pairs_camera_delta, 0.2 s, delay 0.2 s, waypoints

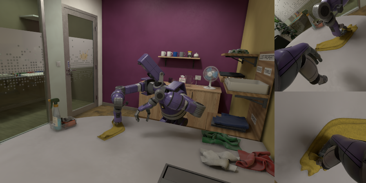R -175 251 1453, -28 37 89, 15 93 -34, 1, tips 15 40 123, 19 57 125, 4 57 124, -13 52 122. L 40 202 1200, -5 97 23, 100 6 -5, 46, tips 15 -16 124, 21 -77 125, 4 -78 125, -13 -78 121. Base. Camera 617, 4 -97 -22

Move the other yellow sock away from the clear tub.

R: position x=+3 y=+5 z=-8 rotation rx=+8.3 ry=-0.3 rz=+3.3 grip=-1 thumb thumb_x=+6 thumb_y=+37 thumb_z=-21 index index_x=+1 index_y=-22 index_z=-11 middle middle_x=+1 middle_y=-10 middle_z=-4 ring ring_x=+0 ring_y=+0 ring_z=+0 | L: position x=+0 y=+0 z=+0 rotation rx=+0.0 ry=-0.2 rz=+0.0 grip=-1 thumb thumb_x=+0 thumb_y=-1 thumb_z=+0 index index_x=+0 index_y=+0 index_z=+0 middle middle_x=+0 middle_y=+1 middle_z=+0 ring ring_x=+0 ring_y=+0 ring_z=+0 | base forward=+0 left=+0 turn_left=+0.0
